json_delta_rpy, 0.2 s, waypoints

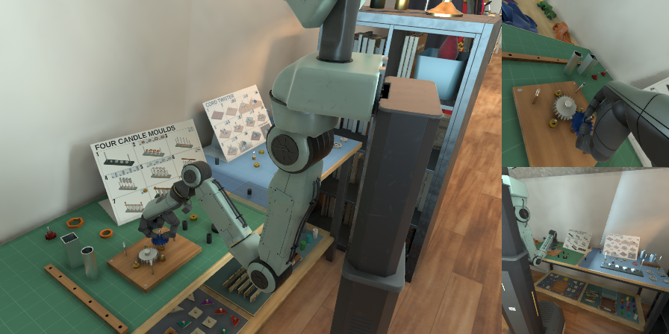R 506 -45 59, 0 0 -100, 95 31 0, 5, tips 22 39 129, 24 70 130, 8 54 76, -13 52 67. Base. Camera -70 723 821, 30 -83 -47, -93 -36 3

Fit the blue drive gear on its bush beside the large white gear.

{"arm": {"position": {"x": -0.2, "y": -0.4, "z": -1.4}, "rotation": {"roll": 0.2, "pitch": -0.2, "yaw": 0.0}, "grip": 0.00, "thumb": {"thumb_x": 1.4, "thumb_y": 6.4, "thumb_z": -2.6}, "index": {"index_x": 0.9, "index_y": -6.8, "index_z": -3.5}, "middle": {"middle_x": 0.0, "middle_y": -0.8, "middle_z": 0.6}, "ring": {"ring_x": 0.0, "ring_y": -0.8, "ring_z": 0.5}}, "base": {"forward": 0.1, "left": 0.0, "turn_left": 0.0}}
